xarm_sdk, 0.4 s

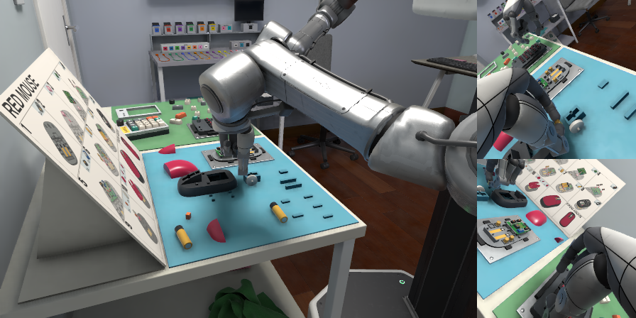R 503 -203 67, 13 12 -98, 75 64 18, 21, tips 15 25 122, 17 77 124, 7 47 81, -11 43 72. L 494 99 39, -7 -4 -100, -10 99 -3, 0, tips 18 -40 122, 19 -62 124, 7 -47 74, -10 -44 66. Base. Camera 494 720 363, 1 -90 -44, -100 -1 0
right.set_servo_cartesian([503.4, -203.2, 66.7, 169.7, -0.1, 130.3])
right.set_gripper_position(171)
right.move_thumb(15.5, 24.8, 122.1)
right.move_index(17.4, 76.6, 123.7)
right.move_middle(6.7, 47.1, 80.7)
right.move_ring(-10.8, 43.3, 71.8)
left.set_servo_cartesian([493.7, 98.7, 39.1, -178.1, -4.0, -174.5])
left.set_gripper_position(0)
left.move_thumb(18.0, -40.3, 122.4)
left.move_index(18.8, -61.7, 123.9)
left.move_middle(7.4, -46.9, 74.0)
left.move_ring(-10.5, -44.4, 65.9)
base.move(0.0, 0.0, 0.0)

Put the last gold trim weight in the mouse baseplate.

right.set_servo_cartesian([503.3, -204.2, 66.5, 169.7, -0.1, 130.3])
right.set_gripper_position(168)
right.move_thumb(15.6, 24.8, 122.0)
right.move_index(17.1, 76.5, 124.2)
right.move_middle(6.7, 47.0, 81.1)
right.move_ring(-11.6, 43.3, 71.4)
left.set_servo_cartesian([479.4, 2.7, 34.7, -184.4, 2.2, -163.3])
left.move_thumb(17.9, -44.2, 121.1)
left.move_index(19.1, -58.0, 121.8)
left.move_middle(7.3, -46.9, 73.9)
left.move_ring(-10.4, -44.4, 65.8)
